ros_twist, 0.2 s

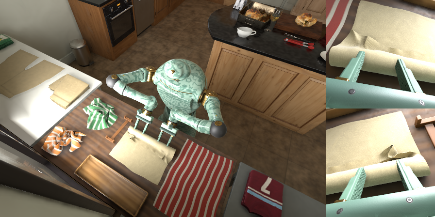R 545 -89 868, 77 0 -64, -1 -100 0, 59. L 540 99 864, 77 0 -64, 0 -100 0, 59. Base. Camera 965 317 1920, -51 -27 -81, -49 87 2

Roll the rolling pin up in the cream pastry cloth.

right_twist: {linear: {x: -0.002, y: 0.004, z: -0.012}, angular: {x: 0.00, y: 0.00, z: 0.00}}
right_gripper: {position: 0.059}
left_twist: {linear: {x: -0.001, y: -0.001, z: -0.011}, angular: {x: 0.00, y: 0.00, z: 0.00}}
left_gripper: {position: 0.059}
cmd_vel: {linear: {x: 0.000, y: 0.000}, angular: {z: 0.00}}
